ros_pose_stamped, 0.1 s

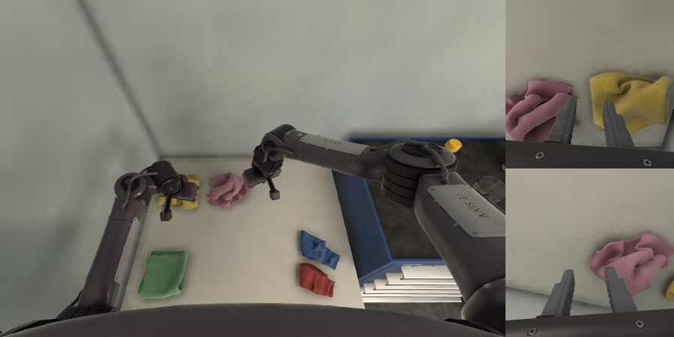R 570 -16 938, 24 12 -96, -43 90 0, 35. L 508 221 938, 23 -3 -97, 16 99 1, 30. Base. Head 0 54. Camera 131 1 1644, 58 0 -82, 0 -100 0
right_pose: {position: {x: 0.5700, y: -0.0161, z: 0.9382}, orientation: {x: -0.218, y: 0.966, z: 0.032, w: 0.133}}
right_gripper: {position: 0.0349}
left_pose: {position: {x: 0.5084, y: 0.2215, z: 0.9382}, orientation: {x: 0.079, y: 0.990, z: -0.005, w: 0.117}}
left_gripper: {position: 0.0299}
base: {forward: 0.0000, left: 0.0000, turn_left: 0.000}
head: {pan: 0.000, tilt: 0.949}

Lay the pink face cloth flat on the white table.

right_pose: {position: {x: 0.5906, y: 0.0077, z: 0.9474}, orientation: {x: -0.244, y: 0.962, z: 0.033, w: 0.122}}
left_pose: {position: {x: 0.5129, y: 0.2093, z: 0.9474}, orientation: {x: 0.118, y: 0.988, z: -0.011, w: 0.095}}
